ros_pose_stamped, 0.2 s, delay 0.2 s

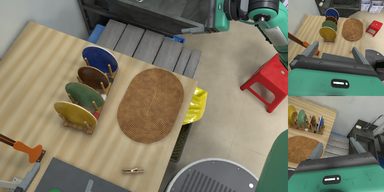R 489 -383 270, 84 15 -52, 37 -86 36, 88. L 537 173 290, 29 -73 -62, -96 -20 -22, 110. Camera 353 134 882, 19 -34 -92, -88 -48 0
right_pose: {position: {x: 0.4888, y: -0.3832, z: 0.2697}, orientation: {x: 0.833, y: 0.261, z: 0.484, w: 0.064}}
right_gripper: {position: 0.0881}
left_pose: {position: {x: 0.5365, y: 0.1727, z: 0.2905}, orientation: {x: 0.667, y: -0.603, z: 0.394, w: 0.193}}
left_gripper: {position: 0.1100}

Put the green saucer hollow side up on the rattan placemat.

right_pose: {position: {x: 0.5280, y: -0.3046, z: 0.2501}, orientation: {x: 0.860, y: 0.197, z: 0.467, w: 0.059}}
right_gripper: {position: 0.0621}
left_pose: {position: {x: 0.5374, y: 0.1726, z: 0.2899}, orientation: {x: 0.666, y: -0.603, z: 0.394, w: 0.193}}
